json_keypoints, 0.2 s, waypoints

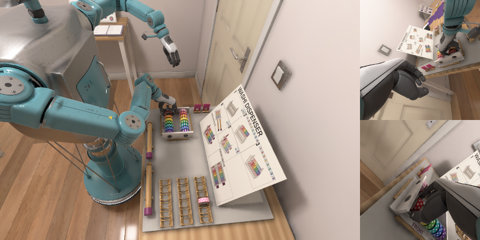R 418 73 53, 2 -17 -99, 99 11 0, 21, tips 15 21 124, 15 71 125, 7 44 63. L 430 294 215, 17 2 -99, -66 75 -10, 16, tips 16 -31 124, 24 -62 125, 6 -62 125. Base. Camera 470 -543 760, 1 63 -78, 100 2 4
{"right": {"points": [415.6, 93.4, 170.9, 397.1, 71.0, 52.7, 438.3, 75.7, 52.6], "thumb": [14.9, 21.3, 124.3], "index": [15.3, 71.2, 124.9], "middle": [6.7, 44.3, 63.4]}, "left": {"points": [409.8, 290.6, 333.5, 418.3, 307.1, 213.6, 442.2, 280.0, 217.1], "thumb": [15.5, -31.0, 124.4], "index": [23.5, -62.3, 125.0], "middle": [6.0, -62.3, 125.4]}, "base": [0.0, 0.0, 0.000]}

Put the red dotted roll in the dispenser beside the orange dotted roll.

{"right": {"points": [417.5, 77.6, 171.2, 405.2, 68.6, 51.5, 431.2, 71.6, 51.4], "thumb": [15.6, 32.7, 122.3], "index": [16.2, 60.4, 123.1], "middle": [6.7, 44.4, 63.4]}, "left": {"points": [410.0, 290.6, 333.3, 418.5, 307.2, 213.4, 442.4, 280.1, 216.8], "thumb": [15.4, -31.3, 124.4], "index": [24.0, -62.7, 124.8], "middle": [6.0, -62.5, 125.5]}, "base": [0.1, 0.0, 0.000]}
